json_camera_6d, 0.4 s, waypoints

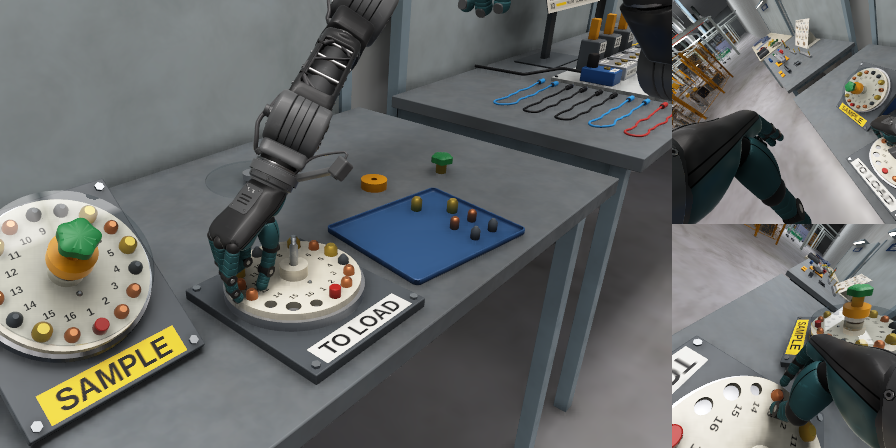R -114 83 807, -1 88 47, -69 33 -64, 14, tips 15 27 124, 15 66 126, 7 44 64, -10 43 58. L 156 -210 555, -1 88 47, 68 -34 65, 96, tips 15 12 123, 21 -106 124, 4 -106 125, -13 -107 122. Base. Camera 507, 1 -88 -47
{"right": {"position": [-0.114, 0.083, 0.807], "rotation": [0.720, 0.331, -0.609, -0.694, 0.327, -0.642], "gripper": 0.014, "thumb": [0.015, 0.027, 0.124], "index": [0.015, 0.066, 0.126], "middle": [0.007, 0.044, 0.064], "ring": [-0.010, 0.043, 0.058]}, "left": {"position": [0.156, -0.210, 0.555], "rotation": [-0.735, -0.323, 0.596, 0.678, -0.336, 0.653], "gripper": 0.096, "thumb": [0.015, 0.012, 0.123], "index": [0.021, -0.106, 0.124], "middle": [0.004, -0.106, 0.125], "ring": [-0.013, -0.107, 0.122]}, "base": [0.000, 0.000, 0.000]}

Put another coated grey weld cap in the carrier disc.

{"right": {"position": [-0.114, 0.064, 0.797], "rotation": [0.726, 0.329, -0.604, -0.687, 0.330, -0.647], "gripper": 0.014, "thumb": [0.015, 0.027, 0.124], "index": [0.015, 0.068, 0.126], "middle": [0.007, 0.043, 0.070], "ring": [-0.010, 0.040, 0.066]}, "left": {"position": [0.156, -0.210, 0.555], "rotation": [-0.735, -0.323, 0.596, 0.678, -0.336, 0.654], "gripper": 0.096, "thumb": [0.015, 0.012, 0.123], "index": [0.021, -0.106, 0.124], "middle": [0.004, -0.106, 0.125], "ring": [-0.013, -0.107, 0.122]}, "base": [0.000, 0.000, 0.000]}
